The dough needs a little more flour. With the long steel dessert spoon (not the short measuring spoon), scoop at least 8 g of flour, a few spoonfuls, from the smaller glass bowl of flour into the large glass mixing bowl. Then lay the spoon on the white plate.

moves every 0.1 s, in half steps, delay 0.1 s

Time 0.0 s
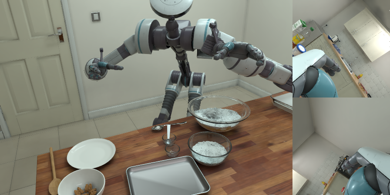C526 R451593524577492436436491424119t521486652i530630654m506630655e397644680 L580565459465503406406501535119t521513652i530370654m506370654e672617526

hold
Li499500500m500502500
Li497500500m500524498
Li494500500m500554482
Li493500499m502565454
Lm503546449
L500500500m502519465
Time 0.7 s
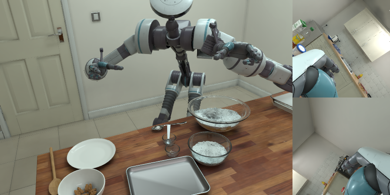C526 R451593524577492436436491424119t521486652i530630654m506630655e397644680 L580565459465504406406501535094t521514652i524372654m506427633e672617526

R500500500
Lm500501492
hold
R500496500 L500496500e494510500
R500488500e507502498 L500488500e477532500
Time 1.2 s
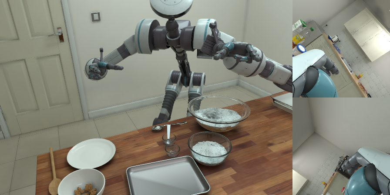C526 R451593524577492436436491424119t521486652i530630654m506630655e397644680 L580565459465504406406501535083t521514652i522374654m508446594e672617526

R500478500e512500495 L500478500e463548500
R500470500e512492495 L500470500e454546501
R499460502e511480497 L501460502e449538502
R499452502e510474494 L499452502e443532503
R502444501e509470490 L499444502498500501500e434528498
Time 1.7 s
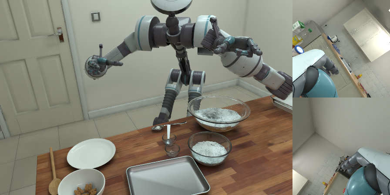C526 R451587524577492437436491424119t521486652i530630654m506630655e399642679 L580559460465504406406501535083t521514652i522374654m508446593e662627526

R500442500e507470490 L498444499e434520498
R500500500e498498501 L501498498500500500500
R502492501e495488505
hold
L500500500
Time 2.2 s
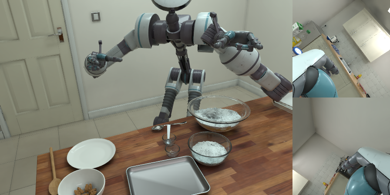C526 R451583524577493436436491424119t521486652i530630654m506630655e400640678 L580554460465504406406501535083t521514652i522375654m508446593e658628526

hold
hold
Le523470500
Le544442500
Le550428500
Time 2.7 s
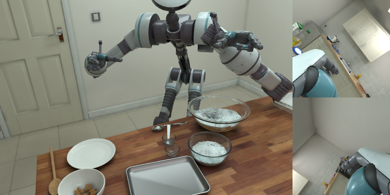C526 R451583524577492436436491424119t521486652i530630654m506630655e400640678 L580555460465504406406500535083t521514652i522375654m508446593e660626526

Le544432500
Le539434503
Le536436504
Le532438505
Le528442504
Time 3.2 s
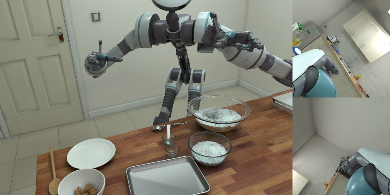C526 R451583524577492436436491424119t521486652i530630654m506630655e400640678 L580554460465503406406501535083t521514652i522375654m508446593e671608526

Le526444505
Le522448504
Le519450505
Le517454505
Le515456504
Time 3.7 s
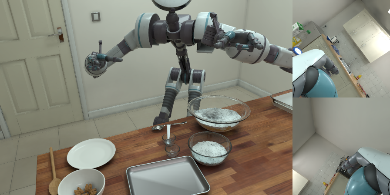C526 R451583524577492436436491424119t521486652i530630654m506630655e400640678 L580555460465503406406501535083t521514652i522375654m508446593e677595527

Le513460504
Le513462506
Le511466505
Le509466505
Le507470504
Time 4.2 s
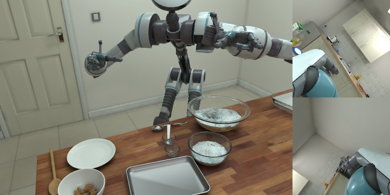C526 R451583524577492436436491424119t521486652i530630654m506630655e400640678 L580554460465503406406501535083t521514652i522375654m508446593e680585528

hold
hold
hold
hold
R500496500 L500496500
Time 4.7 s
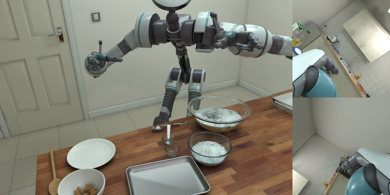C526 R451583524577492436436491424119t521486652i530630654m506630655e400640678 L580555460465504406406500535083t521514652i522375654m508446593e681581529

R499488502e505504495 L500488500e496512499
R499476502e510500493 L501476502e492518498
R500466500e513490491 L502466501e490512497
R502454501e513480491 L502456501e487506496
R500446500e512476489 L499448502e483506495
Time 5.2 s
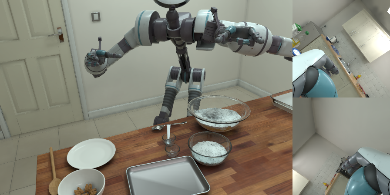C526 R451577524577492437436491424119t521486652i530630654m506630655e401639677 L581548460465504407406501535083t521514652i522375654m508446593e679583528

R500446500e510472488 L499446502498500499500e481502495
R500452500498500499500e509470492 L500450500e483498495
R500456500e508470494 L500456500e484496498
R500456500e508470494 L500456500e484496498
R500456500499500502500e507468496 L500456500e484494499
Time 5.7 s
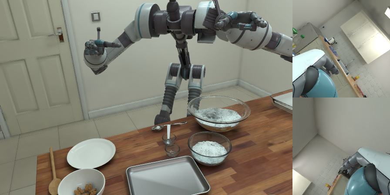C526 R452564524577492437436490424119t521486652i530630654m506630655e404632674 L581535460465504407407501535083t521514652i522375654m508446593e675583527

R500456500e507466496 L500456500e484492499
R500458500e509466498 L500458500498500501500e483492501
R500456500e509464498 L499456502e481494501
R499454502e509462498 L499454502e477496502
R499452502e509460498 L501452502e475496501
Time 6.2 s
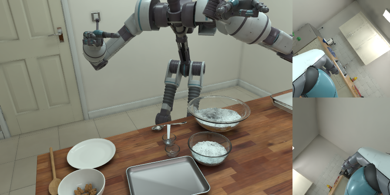C526 R452552524577492437436489424119t521486652i530630654m506630655e406623673 L581523460464503407407501536083t521514652i522375654m508446593e671581527

R500456500e509462498 L500456500e474498503
R500458500e511462499 L500458500e472498504
R500460500e510460503 L500460500e471500508
R500458500e512458503 L500460500e468502512
R500456500e512458503 L500458500e457510513
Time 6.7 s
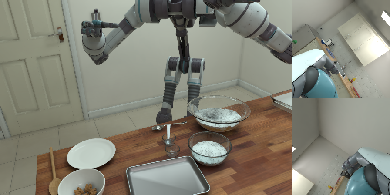C526 R452540525577492437436489424119t521486652i530630654m506630655e408612673 L581512461464503407407501536083t521514652i522375654m508446593e664580529

R500458500e514460502 L498460499e446522516
R500470500e517462507 L498468499e438530522
R501480498e518462511 L497480497500498500500e439534532
R499494498502500499500e516476509 L497494497502498501500e431548530
R499504498e512496503 L497506495e436554521
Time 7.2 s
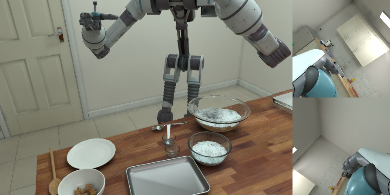C526 R452532524577492437436489424119t521486652i530630654m506630655e412602674 L581503460465503407407501536083t521514652i522375654m508446593e651586534

R499510498 Le460540509
hold
R500492500 L501492502498500499500
L501498502
L501500504t500498501i500503501
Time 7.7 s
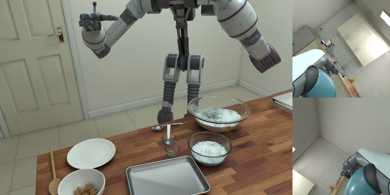C526 R451533524577492437436491424119t521486652i530630654m506630655e413601675 L580505459465504407407501535083t521514652i522375654m508446593e643593537

L495512505503502497500t500495501i500506500
L485532508507504491500t500491501i500509500
L475556516512508487500t500489501i500509500e515514519
L466578524516510482500t500489501i500509500e523516527
L461590526518512480500i500510500e526518532
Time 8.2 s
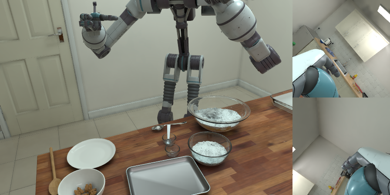C526 R451533524577492437436491424119t521486652i530630654m506630655e413601675 L576514462462513409408505539066t522502655i522386655m508446593e644595540

L459592526519512478500t500496499i500511496e524516532
L457596525519514476500t500494499i501510490e521514529
L457594525519514476500t500491499i502509485e518514526
L457594525521514479500t500491498i502508485e512512522
L457594525521514479500t501491492i502509491e509510519
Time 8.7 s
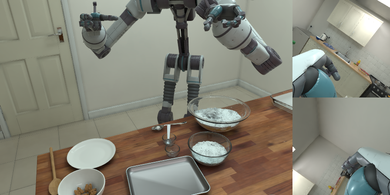C526 R451533524577492437436490424119t521486652i530630654m506630655e413601675 L565540469457535417415516551045t522491653i524405641m508446593e650599548

L457596525521514477500t501490485i501509496e508510517
L457596525519514476500t502490482i501509499e502510515
L456594525519514478500t501491488i501505500e499510512
L456596525521514479500t500491495e493512510
L456594525521512479500t500491499i500501500e490512507
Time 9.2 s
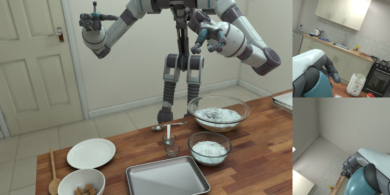C526 R451533524577492437436490424119t521486652i530630654m506630655e413601675 L554566476457557430426522563023t524474634i526417635m508446593e652603552

L456594525521512479500t500501502i500503499m500500499e486514506
L456596525521514477500t501503500i500501500e484516506
L456596525521514477500t500499499e482516505
L456596523519514478500t500498498i500501500e478516504
L454596524519514478500t501493498i501505498m500500498e474516503
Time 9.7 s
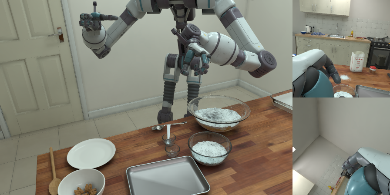C526 R451533524577492437436490424119t521486652i530630654m506630655e413601675 L543592483464576446438524575018t524470634i526418635m508446593e648607554

L454598524521514479500t500498500i500499500m500500501e470518502
L454592522519514478500m500500501e466516501
L456598525519514478500t499499501e464518502
L456596525519512478500t500499500e462518502
L456592523518510480500e462518502
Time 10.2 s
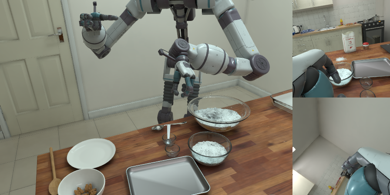C526 R451533524577492437436490424119t521486652i530630654m506630655e413601675 L531619490476590464452521585014t524467634i526418635m508446593e640611555

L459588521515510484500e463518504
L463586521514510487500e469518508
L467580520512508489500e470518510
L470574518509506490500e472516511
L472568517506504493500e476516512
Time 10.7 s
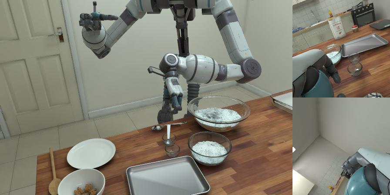C526 R451533524577492437436490424119t521486652i530630654m506630655e413601675 L522642496487596477462516591014t524466633i526417635m508446593e630616557

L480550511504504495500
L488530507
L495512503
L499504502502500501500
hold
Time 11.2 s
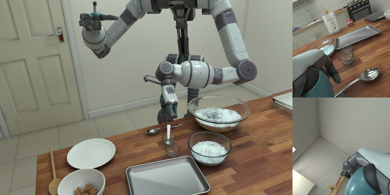C526 R451533524577492437436490424119t521486652i530630654m506630655e413601675 L518651498489597480464515592014t524466633i526417635m508446593e626619559

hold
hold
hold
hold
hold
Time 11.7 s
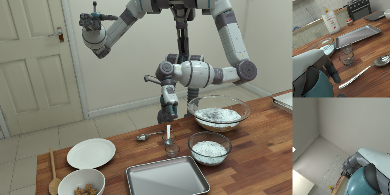C526 R451533524577492437436490424119t521486652i530630654m506630655e413601675 L518651498489597480464515592014t524466633i526417635m508446593e626619559

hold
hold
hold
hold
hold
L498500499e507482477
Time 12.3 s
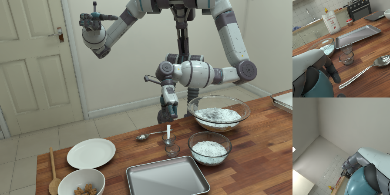C526 R451533524577492437436490424119t521486652i530630654m506630655e413601675 L518651498489597480464515592014t524466633i526417635m508446593e626619559

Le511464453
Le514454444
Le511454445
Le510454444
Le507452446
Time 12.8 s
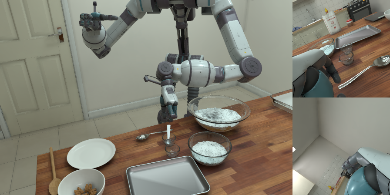C526 R451533524577492437436490424119t521486652i530630654m506630655e413601675 L518651498489597480464515592014t524466633i526417635m508446593e628611548

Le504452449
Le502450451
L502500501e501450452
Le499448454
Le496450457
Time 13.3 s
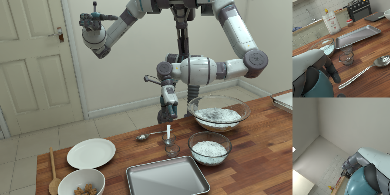C526 R451533524577492437436490424119t521486652i530630654m506630655e413601675 L518651498489597480464515592014t524466633i526417635m508446593e629598535

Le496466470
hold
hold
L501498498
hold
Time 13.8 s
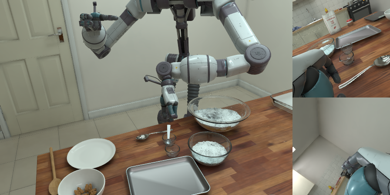C526 R451533524577492437436490424119t521486652i530630654m506630655e413602675 L518651498489597480464515592014t524466633i526417635m508446593e628591529

hold
L502502494
L506506485499498502500
L512512472497496503500
L516516465497494503500
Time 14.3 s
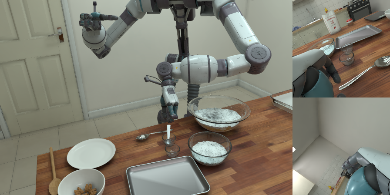C526 R451533524577492437436490424119t521486652i530630654m506630655e413601675 L519652497489597480464515592014t524466633i526417635m508446593e629591529

L513520468499496504500
L509522477499498504500
L504524487499498502500e499500502
L500524492
L497520495
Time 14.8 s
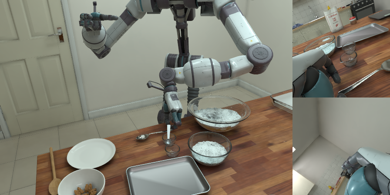C526 R451533524577492437436490424119t521486652i530630654m506630655e413601675 L521657490487597479460515591014t524466633i526417635m508446593e631591530

L498516499
L498506499
hold
L500506500
Lt500501501
hold
L500504500504500501500t500502502
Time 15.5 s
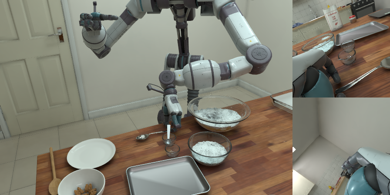C526 R451533524577492437436490424119t521486652i530630654m506630655e413601675 L521660490487597479460514591013t524465632i526417635m508446593e630592531

L500504500509500505500
L497502503515500506500
L493502510519498507500
L489500518515492506500
L485500523507488504500t500502501e481510501
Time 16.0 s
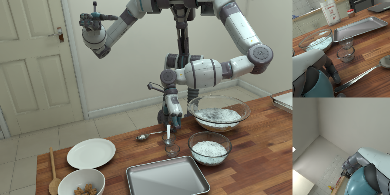C526 R451533524577492437436490424119t521486652i530630654m506630655e413601675 L520660491483598488459504591014t524466633i526417635m508446593e631592531

L482500526502482501500t500501500
L480500527500478500500
L480500526500476500500t500499499
L479498523500476500500
L482500518501480498500
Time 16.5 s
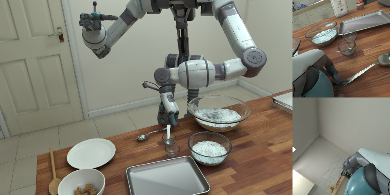C526 R451533524577492437436490424119t521486652i530630654m506630655e413601675 L516660497482598489445500583015t524467634i526417635m508446593e624597533

L487502515501486498500
L491500508498492499500
hold
hold
L501500498501500498500
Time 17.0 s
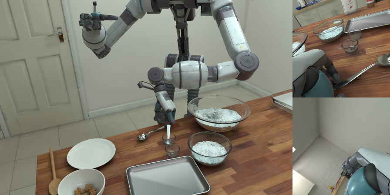C526 R451533524577492437436490424119t521486652i530630654m506630655e413601675 L513660500484598486436500577014t524466633i526417635m508446593e617601535

L500500494497498495500
L499498487491498493500
L497498482490496491500e478492490
L494498477488496490500
L490498478488498490500
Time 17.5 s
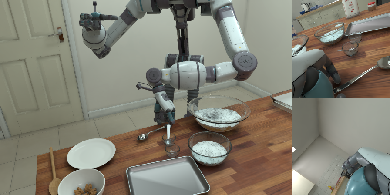C526 R451533524577492437436490424119t521486652i530630654m506630655e413601675 L513660498489598482435506575014t524466633i526417635m508446593e614600534

L490502485492500491500
L494504490495500495500
L499506496
L500506500
hold
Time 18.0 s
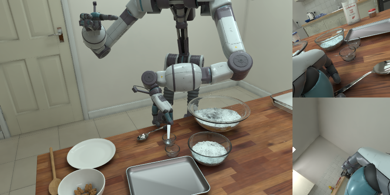C526 R451533524577492437436490424119t521486652i530630654m506630655e413601675 L511660494494597476435515574014t524466633i526417635m508446593e609600532

L501506498
hold
Lt500500501i500502500
Lt500496501i500505500
hold
Li500505500
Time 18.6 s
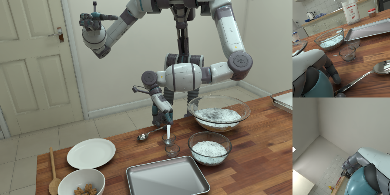C526 R451533524577492437436490424119t521486652i530630654m506630655e413601675 L511660494494597476435515574010t524464633i526421635m508446593e609600532

Li501505500
Lt500499500i501505500
Lt500498500i501505500
Lt500497501i500505500
Lt500497501i500505500
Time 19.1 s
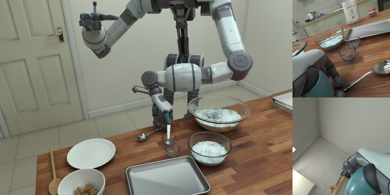C526 R451533524577492437436490424119t521486652i530630654m506630655e413601675 L511660494494597476434515574003t524461632i527428635m508446593e609600532

Lt500496501i501505500
Lt500496500i501505500
Lt499496500
Lt500499499i500503498
Lt500498498i500503497m500500497
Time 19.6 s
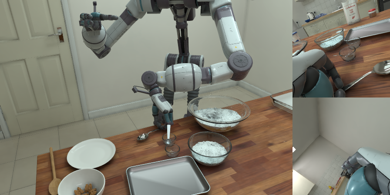C526 R451533524577492437436490424119t521486652i530630654m506630655e413601675 L511660494494597476434515574000t524457633i528433637m508446593e609600532

Lm500500496
Lt500496499i501505498
Lm500500498
hold
hold
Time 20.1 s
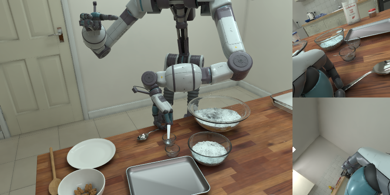C526 R451533524577492437436490424119t521486652i530630654m506630655e413601675 L511660494494597475434515574000t524457633i528433636m508446589e609600532

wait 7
L500498500
L500494500
L500484500
L500476500
L500472500
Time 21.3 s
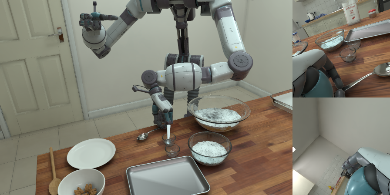C526 R451533524577492437436490424119t521486652i530630654m506630655e413601675 L511658494494597476435515574000t524457633i528433636m508446588e609600532

L500472500t501496499m500500499e503488488
L500474500i501505497m500500498
L500474500
L500480500t501495498m500500498
L500488500m500500497
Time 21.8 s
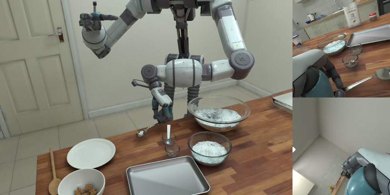C526 R451533524577492437436490424119t521486652i530630654m506630655e413601675 L511651494494597475435515574000t524457633i528433636m508446587e610597530

L500496500m500500497
Lm500500497
L500500500m500499497
hold
hold
L502496499
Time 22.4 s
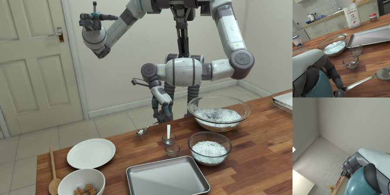C526 R451533524577492437436490424119t521486652i530630654m506630655e413601675 L511650494494597476435515574000t523457633i528433636m508445581e610597530

L504492495500502500500
L507484491500506500500
L510476488500508500500
L513466483499508502500e523474484
L515458477500510500500
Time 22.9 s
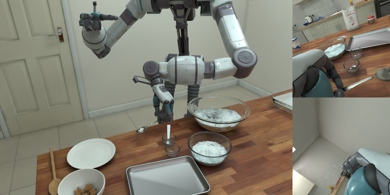C526 R451533524577492437436490424119t521486652i530630654m506630655e413601675 L513646492494597476438515577000t523457633i528433636m508445581e612595529

L523452471500514500500t502495498
L531452465500518500500
L542456456500522500500
L549462452500524500500e580446488
L555472447500526500500e587444494
